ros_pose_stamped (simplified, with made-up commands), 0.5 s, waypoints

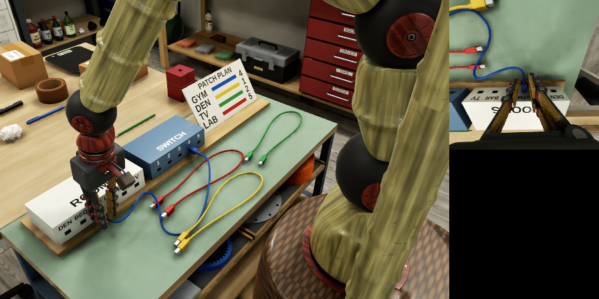R 513 181 51, 15 0 -99, -1 100 0, 22. Base. Camera -49 495 670, 48 -64 -60, -79 -61 0
pose: {position: {x: 0.5128, y: 0.1813, z: 0.0515}, orientation: {x: -0.004, y: 0.997, z: -0.001, w: 0.077}}
gripper: {position: 0.0222}
base: {forward: 0.0000, left: 0.0000, turn_left: 0.000}

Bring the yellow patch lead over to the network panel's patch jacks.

pose: {position: {x: 0.4927, y: 0.1445, z: 0.1127}, orientation: {x: -0.005, y: 0.999, z: -0.003, w: 0.038}}
gripper: {position: 0.0253}
base: {forward: 0.0002, left: -0.0001, turn_left: 0.000}
